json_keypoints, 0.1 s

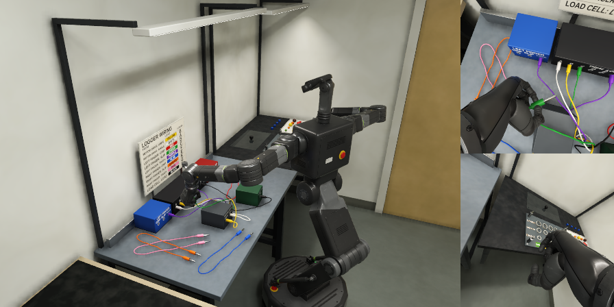R 398 -386 1001, 0 0 -100, 100 8 0, 16, tips 17 25 106, 17 69 107, 6 44 74, -10 40 66, -22 39 60. L 246 606 960, 9 -65 -76, -33 -74 59, 1, tips 18 -36 105, 19 -58 107, 7 -45 63, -10 -43 56, -22 -41 51. Base. Camera -1087 1389 1947, 72 -54 -43, -60 -80 -1
{"right": {"points": [397.5, -385.5, 1120.7, 379.9, -387.2, 1000.6, 416.0, -384.1, 1000.7], "thumb": [16.9, 25.0, 106.4], "index": [17.0, 68.8, 107.5], "middle": [6.2, 43.7, 74.3], "ring": [-10.1, 40.4, 66.0], "little": [-21.6, 39.1, 59.5]}, "left": {"points": [235.9, 683.6, 1051.4, 243.0, 598.4, 966.5, 249.8, 613.8, 954.2], "thumb": [17.8, -35.7, 105.4], "index": [18.6, -57.7, 107.2], "middle": [6.5, -45.3, 62.9], "ring": [-10.1, -43.0, 55.9], "little": [-21.9, -41.3, 50.9]}, "base": [0.0, 0.0, 0.000]}

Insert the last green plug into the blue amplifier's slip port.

{"right": {"points": [397.6, -385.8, 1120.5, 379.8, -387.5, 1000.4, 416.3, -384.4, 1000.6], "thumb": [16.8, 24.5, 106.3], "index": [16.8, 68.7, 107.2], "middle": [5.9, 43.8, 74.9], "ring": [-10.2, 40.4, 66.3], "little": [-21.2, 39.1, 59.8]}, "left": {"points": [219.8, 699.5, 1029.4, 248.2, 626.2, 938.2, 250.8, 643.0, 927.7], "thumb": [19.8, -55.7, 93.4], "index": [23.4, -36.7, 90.3], "middle": [6.5, -44.5, 62.5], "ring": [-10.2, -43.3, 55.8], "little": [-21.1, -40.5, 51.6]}, "base": [-0.1, -0.1, 0.000]}
